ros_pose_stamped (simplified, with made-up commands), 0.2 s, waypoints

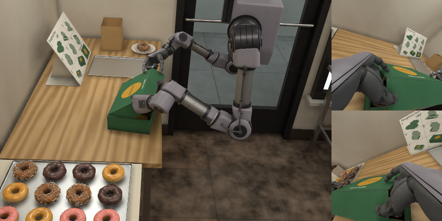R 417 -123 1021, -3 86 -51, 99 -6 -15, 41, tips 15 8 124, 24 87 126, 5 43 73, -11 40 65, -27 37 59. L 418 136 1021, -4 -86 -51, -99 -5 15, 37, tips 15 -11 125, 24 -83 126, 5 -43 73, -11 -40 64, -27 -38 58. Base. Camera 219 1504 1922, 6 -82 -57, -99 -11 5
right_pose: {position: {x: 0.4175, y: -0.1229, z: 1.0208}, orientation: {x: -0.660, y: -0.567, z: -0.310, w: 0.384}}
right_gripper: {position: 0.0413}
right_thumb: {thumb_x: 0.0153, thumb_y: 0.0085, thumb_z: 0.1244}
right_index: {index_x: 0.0241, index_y: 0.0865, index_z: 0.1259}
right_middle: {middle_x: 0.0050, middle_y: 0.0431, middle_z: 0.0733}
right_ring: {ring_x: -0.0113, ring_y: 0.0400, ring_z: 0.0654}
right_little: {little_x: -0.0270, little_y: 0.0374, little_z: 0.0587}
left_pose: {position: {x: 0.4183, y: 0.1355, z: 1.0211}, orientation: {x: 0.655, y: -0.572, z: 0.307, w: 0.386}}
left_gripper: {position: 0.0373}
left_thumb: {thumb_x: 0.0155, thumb_y: -0.0110, thumb_z: 0.1245}
left_index: {index_x: 0.0238, index_y: -0.0834, index_z: 0.1256}
left_middle: {middle_x: 0.0050, middle_y: -0.0432, middle_z: 0.0728}
left_ring: {ring_x: -0.0113, ring_y: -0.0398, ring_z: 0.0644}
left_little: {little_x: -0.0271, little_y: -0.0377, little_z: 0.0580}
base: {forward: 0.0000, left: 0.0000, turn_left: 0.000}

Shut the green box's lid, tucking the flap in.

right_pose: {position: {x: 0.4178, y: -0.1220, z: 1.0205}, orientation: {x: -0.663, y: -0.564, z: -0.310, w: 0.381}}
right_gripper: {position: 0.0438}
right_thumb: {thumb_x: 0.0151, thumb_y: 0.0064, thumb_z: 0.1244}
right_index: {index_x: 0.0241, index_y: 0.0875, index_z: 0.1253}
right_middle: {middle_x: 0.0050, middle_y: 0.0430, middle_z: 0.0747}
right_ring: {ring_x: -0.0113, ring_y: 0.0400, ring_z: 0.0668}
right_little: {little_x: -0.0270, little_y: 0.0374, little_z: 0.0601}
left_pose: {position: {x: 0.4183, y: 0.1349, z: 1.0210}, orientation: {x: 0.658, y: -0.569, z: 0.309, w: 0.384}}
left_gripper: {position: 0.0453}
left_thumb: {thumb_x: 0.0152, thumb_y: -0.0054, thumb_z: 0.1244}
left_index: {index_x: 0.0238, index_y: -0.0875, index_z: 0.1256}
left_middle: {middle_x: 0.0050, middle_y: -0.0433, middle_z: 0.0742}
left_ring: {ring_x: -0.0113, ring_y: -0.0399, ring_z: 0.0658}
left_little: {little_x: -0.0271, little_y: -0.0378, little_z: 0.0594}
base: {forward: -0.0001, left: 0.0002, turn_left: 0.000}
